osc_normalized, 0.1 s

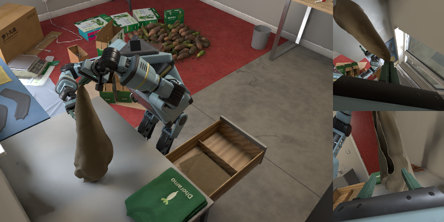R 480 25 484, 10 100 -3, 100 -10 -1, 70. L 508 170 796, 34 -63 -70, 64 -39 66, 3. Base. Camera 916 1144 1558, -50 -54 -68, -75 66 2

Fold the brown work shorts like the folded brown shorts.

[0.007, 0.080, -0.011, 0.000, 0.000, 0.000, -0.27, 0.000, 0.000, 0.000, 0.000, 0.000, 0.000, 1.00, 0.000, 0.000, 0.000]
